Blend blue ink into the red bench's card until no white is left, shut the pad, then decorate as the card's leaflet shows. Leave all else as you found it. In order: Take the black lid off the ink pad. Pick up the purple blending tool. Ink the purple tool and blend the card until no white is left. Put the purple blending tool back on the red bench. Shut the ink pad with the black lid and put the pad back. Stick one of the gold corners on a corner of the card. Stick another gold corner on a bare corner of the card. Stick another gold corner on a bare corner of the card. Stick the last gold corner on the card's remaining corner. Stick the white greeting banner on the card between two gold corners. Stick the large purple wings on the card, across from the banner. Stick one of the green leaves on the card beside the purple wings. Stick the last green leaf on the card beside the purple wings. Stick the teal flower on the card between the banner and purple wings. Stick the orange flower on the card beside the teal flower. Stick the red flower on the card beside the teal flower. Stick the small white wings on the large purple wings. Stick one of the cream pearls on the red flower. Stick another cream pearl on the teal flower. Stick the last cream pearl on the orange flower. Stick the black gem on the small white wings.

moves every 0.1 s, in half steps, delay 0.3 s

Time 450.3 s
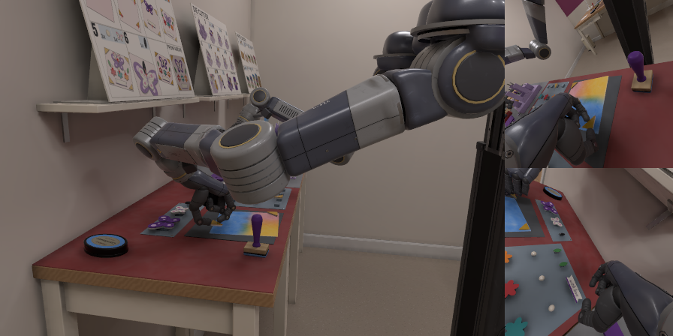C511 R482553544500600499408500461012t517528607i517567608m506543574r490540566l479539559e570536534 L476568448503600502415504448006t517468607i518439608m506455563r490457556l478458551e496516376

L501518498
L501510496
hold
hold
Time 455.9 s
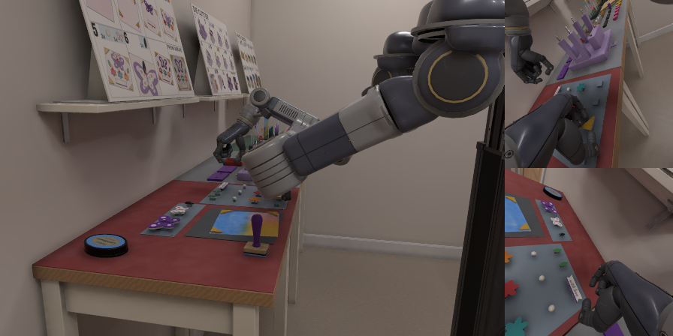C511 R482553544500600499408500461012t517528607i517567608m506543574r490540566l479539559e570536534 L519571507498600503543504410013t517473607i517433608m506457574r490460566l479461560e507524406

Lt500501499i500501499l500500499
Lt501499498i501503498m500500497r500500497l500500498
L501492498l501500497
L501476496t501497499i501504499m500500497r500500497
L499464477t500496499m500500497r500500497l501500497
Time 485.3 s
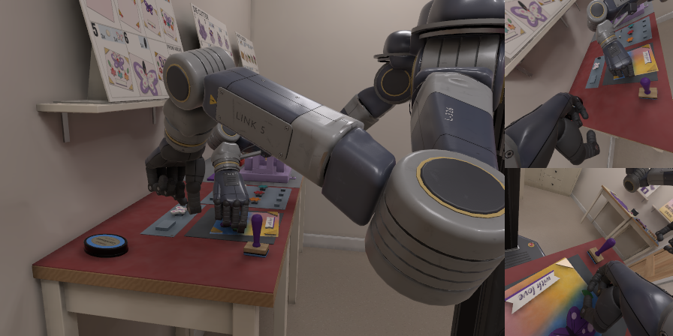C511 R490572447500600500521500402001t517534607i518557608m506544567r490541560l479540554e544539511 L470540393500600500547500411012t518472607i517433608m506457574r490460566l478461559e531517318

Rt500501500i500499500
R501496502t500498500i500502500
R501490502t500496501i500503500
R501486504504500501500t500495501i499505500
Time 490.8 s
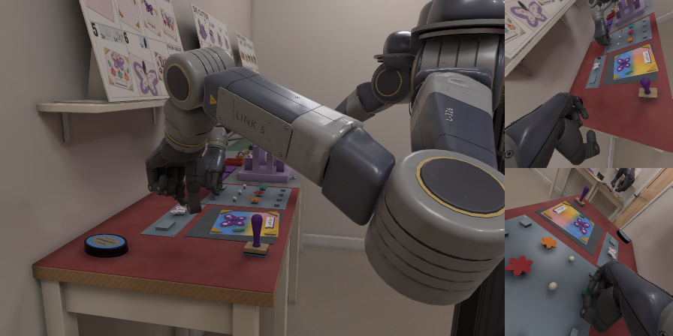C511 R473571520500600500478500402001t517534606i519557608m506543572r490540564l479539558e548526530 L470540393500600500547500411012t518472607i517433608m506457574r490460566l478461559e531517318

R529468438500512500500
R543482413500518500500m500500497r500501497l500500498
R552494397500520500500e554558481
R555500387500522500500m500500497l500500498e552558474
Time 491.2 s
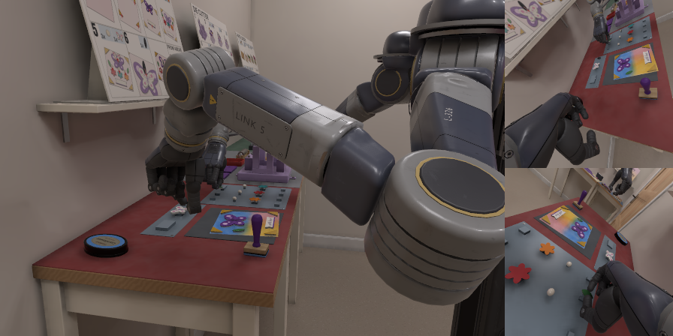C511 R474566517500600500476500403001t518534607i519556608m507543568r490540560l479540555e550527531 L470540393500600500547500411012t518472607i517433608m506457574r490460566l478461559e531517318

R553502389500522500500m500501498r499501498l500501498
R549504400498520499500
R542508417498516499500
R527516447498510499500m500501499r500502499l500501499
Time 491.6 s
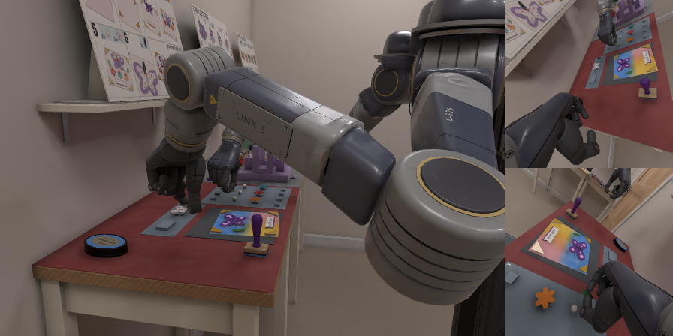C511 R484564495500600501462501407001t518534607i519556608m507543565r490541558l479540553e562540527 L470540393500600500547500411012t518472607i517433608m506457574r490460566l478461559e531517318

R514522475500504500500
R506516494
R502504499
hold
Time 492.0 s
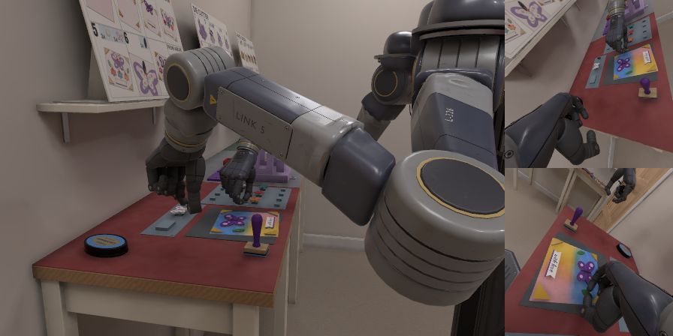C511 R493566477500600500451500413002t518534607i519556608m507544564r490542556l478542551e569549519 L470540393500600500547500411012t518472607i517433608m506457574r490460566l478461559e530517318

hold
R502506501498494499500
R499516502498488501500
R499520502499488502500
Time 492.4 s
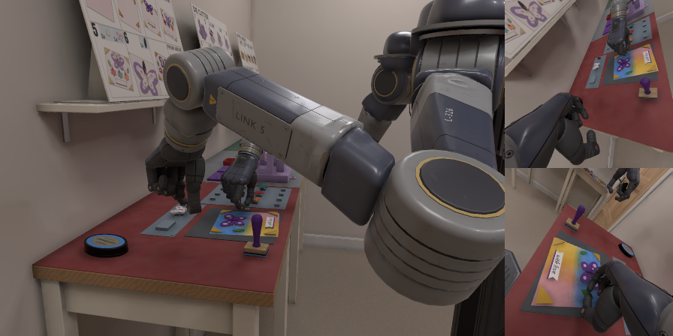C511 R493568476500600500451500413002t518534607i519556608m507545563r490543556l478542551e570550518 L470540393500600500547500411012t518472607i517433608m506457574r490460566l478461559e530517318

R502520501
R502514499500498500500
R502504501
hold
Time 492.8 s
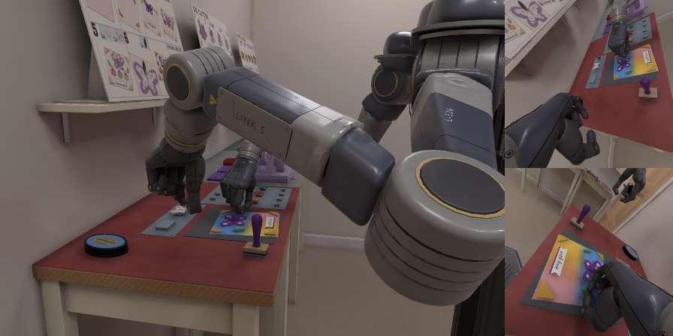C511 R493571477500600500457499410002t518534607i519556608m507545563r490543556l478542551e570550518 L470540393500600500547500411012t518472607i517433608m506457574r490460566l478461559e531517318

hold
Rt500502499i500498499
R502500501t499500500i500499500
R502496501t500498500i500502500
R502492501t500496501i500503500
R505488504502500499500t500495500i499507500m500500501r500499501l500500501
R508486509507500496500t500499500m500499505r500498504l500498503
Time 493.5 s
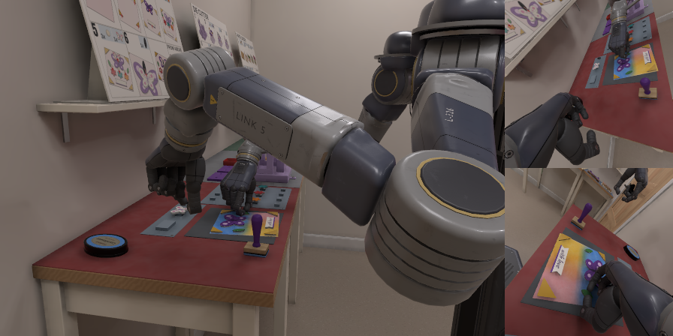C511 R493572476500600499457499410002t518534607i519556608m507545563r490543556l478542551e570550517 L470540393500600500547500411012t518472607i517433608m506457574r490460566l478461559e531517318

R510492516514500494500m500500506l501497505
R511500520519500491500m500500506r500499506l501499503
R510504516514500494500m500500505l501498503
R506506508m500499504r500500504l501499503
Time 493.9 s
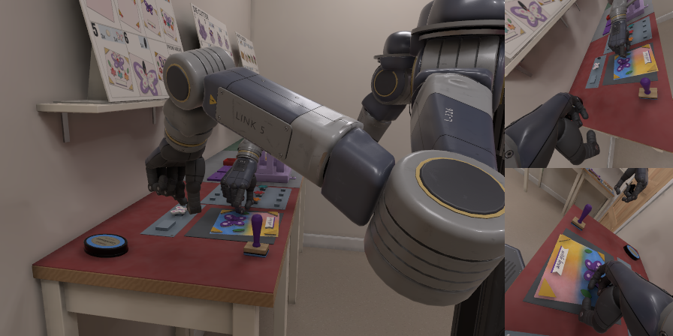C511 R493570477501600502457502410009t518529607i518562608m507545565r490542557l478541552e569549518 L470540393500600500547500411012t518472607i517433608m506457574r490460566l478461559e531517318

R504506501502500499500m500499503r500500502
R502506501r500500502l500500502
R502506501
Ri499500500r500499501l500500501
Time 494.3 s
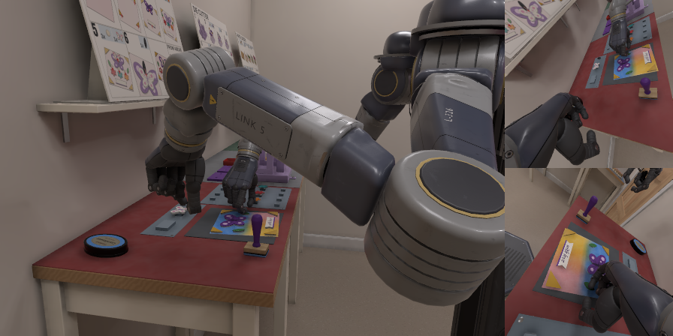C511 R495571481505599512458513410008t518530607i518563608m507544572r490541563l479539557e567547520 L470540393500600500547500411012t518472607i517433608m506457574r490460566l478461559e531517318

Rr500499501
Ri499501501
R501502502t500496500i499506501
R501490502500500500500t499491500i498512501e495490509
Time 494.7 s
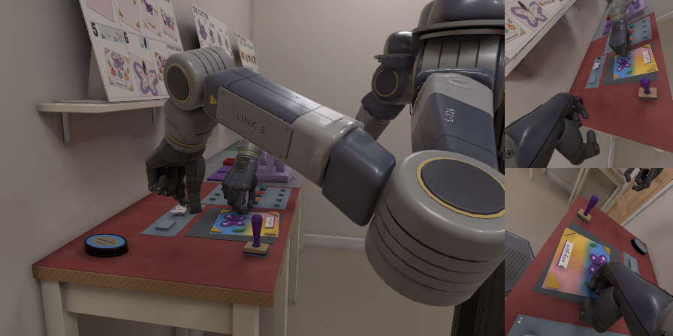C511 R495571481506599512458513410007t518531607i518562607m507543574r490540566l479539559e567547520 L470540393500600500547500411012t518472607i517433608m506457574r490460566l478461559e531517318

R503476505i498513501
R509464526498496501500i499506500
R515458553496494501500i500499500
R521470582495490503500
R527490604493488504500
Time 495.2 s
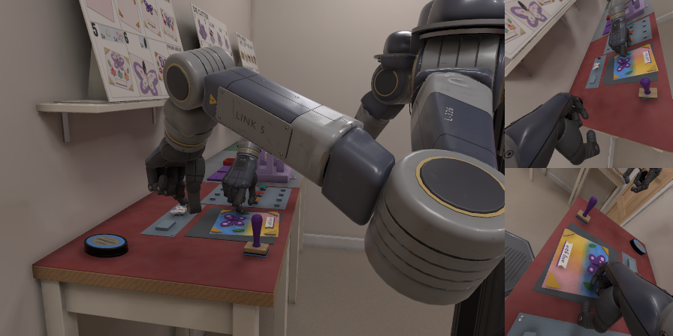C511 R495569481506599512458514410020t517523607i516573608m507543574r490540566l479539559e566546522 L470540393500600500547500411012t518472607i517433608m506457574r490460566l478461559e531517318

R530500616491486501500i500499500
R530500616493486502500e530480532
R528500613493486502500e530464547
R529500611493486502500e527456550
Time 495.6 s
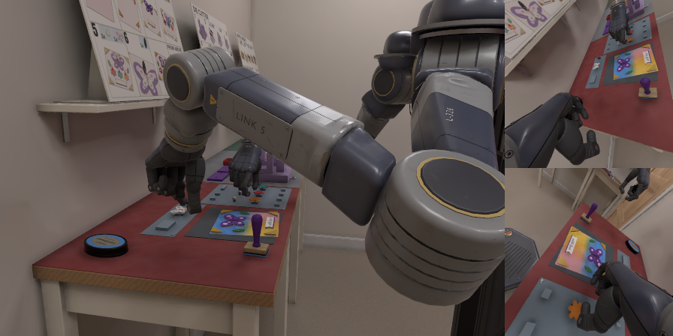C511 R499563497503600508464509407021t517522607i517572608m507543574r490540566l479539559e571544526 L470540393500600500547500411012t518472607i517433608m506457574r490460566l478461559e531517318

R526502600493488502500e521454546
R522506584496490501500e514460536
R515512555498494501500e505478518
R507516525
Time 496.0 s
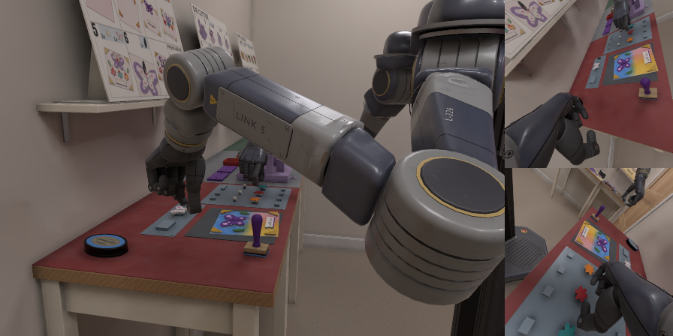C511 R505563522501600502474503403021t517521607i517572608m507543574r490540566l479539559e578537535 L470540393500600500547500412012t518472607i517433608m506457574r490460566l478461559e531517318

R504512507
hold
hold
hold
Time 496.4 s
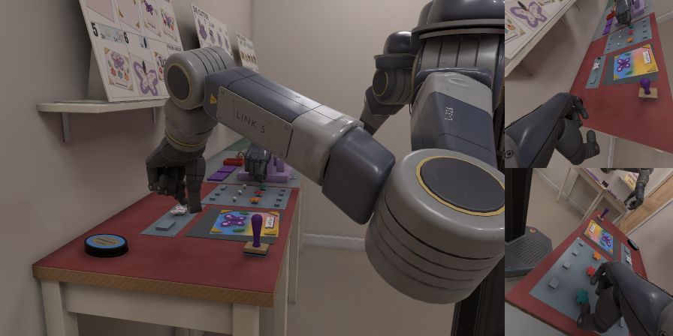C511 R508566535499600499479499402021t517521607i517572608m507543574r490540566l479539559e580532540 L470540393500600500547500411012t518472607i517433608m506457574r490460566l478461559e531517318

R501506498
R499514498501498498500
R499518498
R501516498
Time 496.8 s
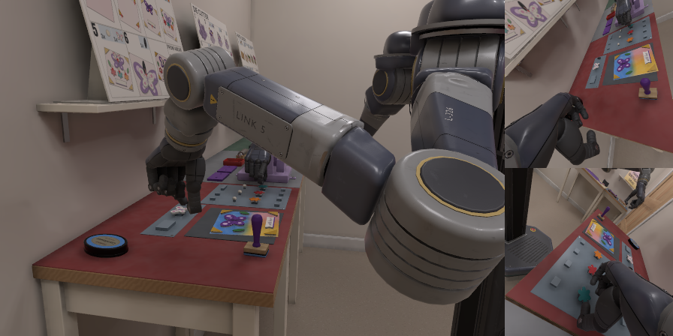C511 R508567535499600500479500402021t517521607i517572608m507543574r490540566l479539559e580533539 L470540393500600500547500411012t518472607i517433608m506457574r490460566l478461559e531517318

hold
R502502499
hold
hold
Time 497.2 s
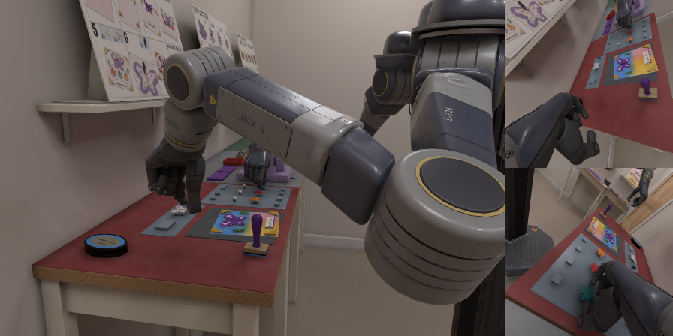C511 R508570535501600500479500402021t517521607i517572608m507543574r490540566l479539559e580533539 L470540393500600500547500411012t518472607i517433608m506457574r490460566l478461559e531517318

Rt500504499i500496500
Rt501505499i501495500
Ri501495500
Rt500501500i501495500
Rt499498500i500495500
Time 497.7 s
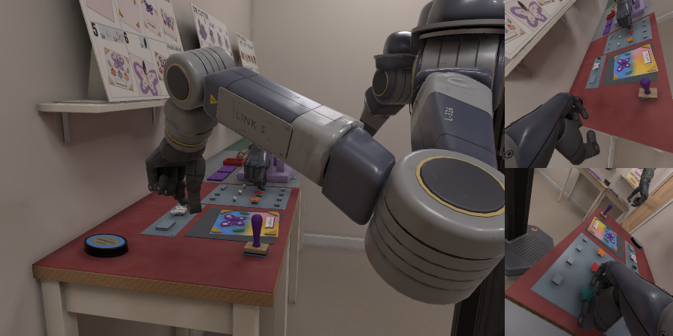C511 R508571535500600500479500402018t517523606i517569608m507543574r490540566l479539559e580534539 L470540393500600500547500411012t518472607i517433608m506457574r490460566l478461559e531517318

Rt500499499i500499499
Rt500503499i500497498m500500498r500501498l500501499
Ri501497498m500500497r500500497l501500497
R502496501t500504499m500500497r500500497l501501497
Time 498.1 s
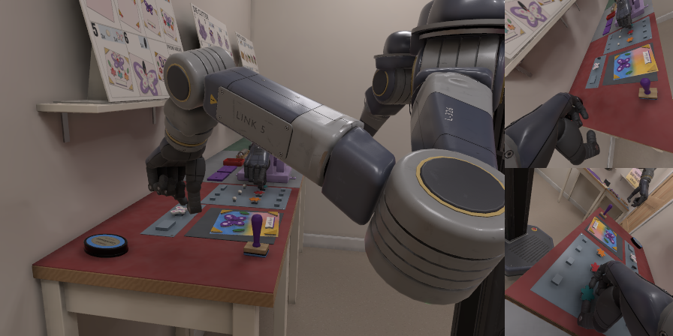C511 R508571535500600500479500402015t517524606i517565608m507543574r490540566l479539559e580534539 L470540393500600500547500411012t518472607i517433608m506457574r490460566l478461559e531517318

R501484498i501495498m500500497r500500497
R500472492m500500497r500500497l501501498
R498466464m500500497r500500497l500500498
R495468434500498500500e501496502
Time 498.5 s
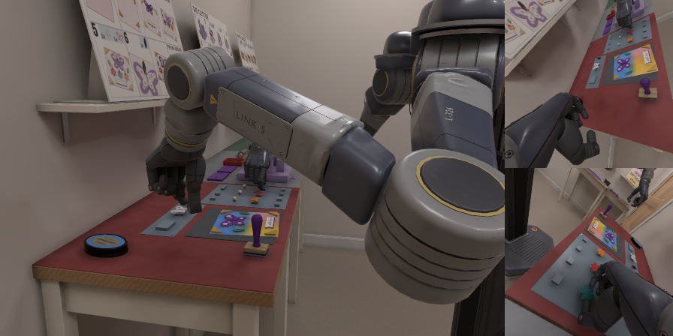C511 R508570535500600500479500402014t517526607i518566608m507543571r490540563l479539556e580533539 L470540393500600500547500411012t518472607i517433608m506457574r490460566l478461559e531517318

R492480403500496500500m500500497r500501497l500500498e499498502
R491494386500496500500e491512489
R490500376498494499500m500500497r500501498l500501498e481522480
R488500375e473520477
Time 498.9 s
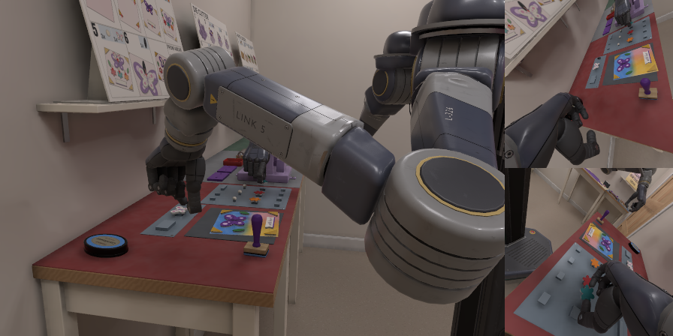C511 R507563525500600500480500402014t517526607i518566608m507544567r490540560l479540554e580533539 L470540393500600500547500411012t518472607i517433608m506457574r490460566l478461559e531517318

R487500377499496502500m500501498r499501498l500501499
R489500379499494502500
R489500379
R491502380500496500500
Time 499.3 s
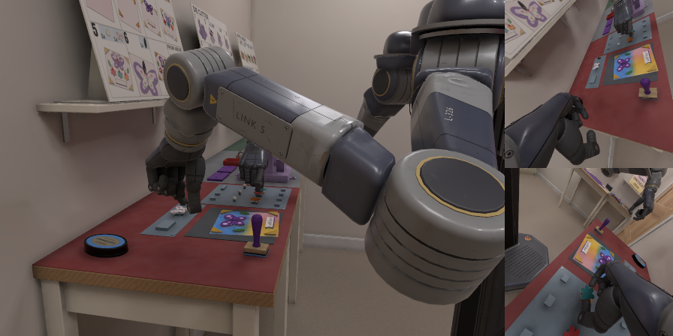C511 R504563498501600500484500401014t517526607i518566608m507544564r490541557l478541552e576536536 L470540393500600500547500411012t518472607i517433608m506457574r490460566l478461559e531517318

R492504391499496502500
R493506408498496501500
R497516443
R499522475
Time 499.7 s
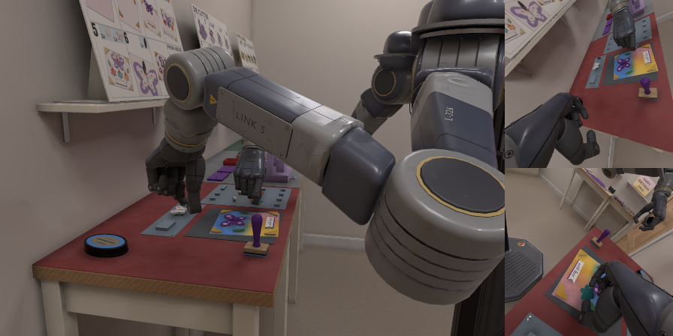C511 R501564472501600501488501401015t517526607i518566608m507545563r490542556l478541551e566539529 L470540393500600500547500411012t518472607i517433608m506457574r490460566l478461559e531517318

R500514494
R502504501
hold
hold
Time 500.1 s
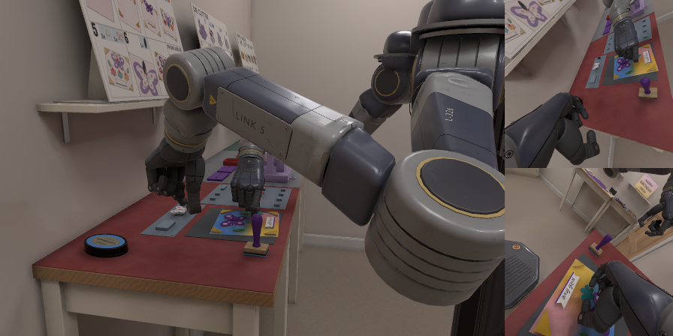C511 R500567461501600500489500401015t517526607i518566608m507545563r490542556l478541551e561541525 L470540393500600500547500411012t518472607i517433608m506457574r490460566l478461559e531517318

R501508502500496500500
R501518504500494500500
R501522504
R501520502500498500500
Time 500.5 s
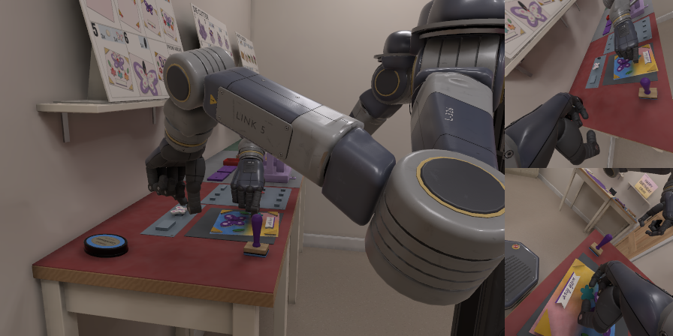C511 R500568461500600500489500401015t517526607i518566608m507545563r490542556l478541551e561542524 L470540393500600500547500411012t518472607i517433608m506457574r490460566l478461559e531517318

R502512501
R502504501
hold
hold
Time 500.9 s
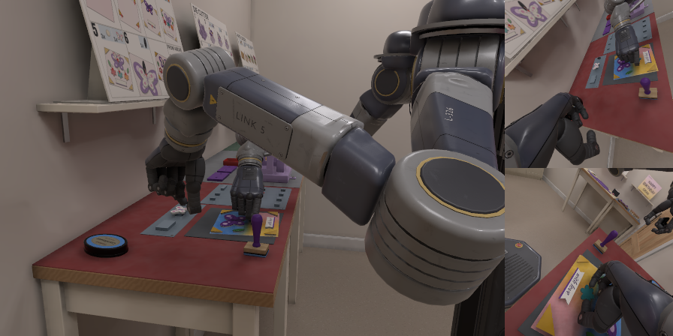C511 R500572461501600500492500400015t517526607i518566608m507545563r490542556l478541551e562543524 L470540393500600500547500411012t518472607i517433608m506457574r490460566l478461559e531517318

R502500501t499501499i500498499
Rt500500501i500499500
R502498501t500498500i500501500
R502496501t500497500i500503500
R502494501t500496500i500504500
R502492501t500498500i500504500m500499504r500500503l500499502
R502488507504500501500i499502500m500500506r500499504l501498505
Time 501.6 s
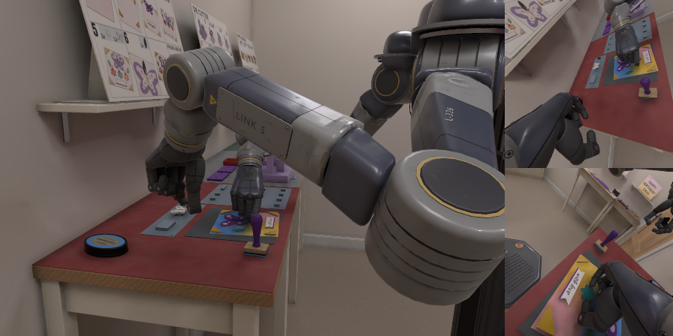C511 R500572461501600500492500400016t517525607i517567608m507545563r490542556l478541551e562543523 L470540393500600500547500411012t518472607i517433608m506457574r490460566l478461559e531517318

R502484513510500501500m500500506r500498507
R506490523517500499500m500500506r500499505l500500502
R506498529520500498500m500499505r500500504l500500502
R506504523515500498500r500500502
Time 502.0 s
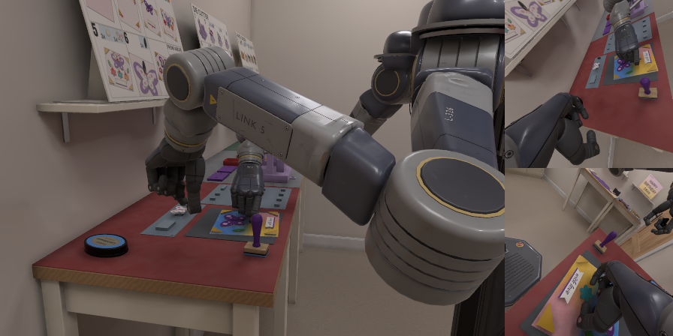C511 R500570462500600502492502400021t517522607i517571608m507544568r490541560l479539555e562542524 L470540393500600500547500411012t518472607i517433608m506457574r490460566l478461559e531517318

R503508509t499500500r500500502
R503508505m500500501l500500502
R501506502
R502504501
